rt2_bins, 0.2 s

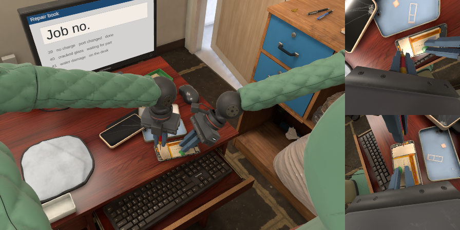R 607 -193 21, 17 66 -73, 97 -25 0, 13. L 641 -119 56, -1 0 -100, -74 -67 1, 13. Base. Camera 95 211 824, 58 -40 -71, -53 -85 4

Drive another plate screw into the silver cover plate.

0 128 128 128 128 128 128 225 128 128 128 128 128 128 255 128 128 128
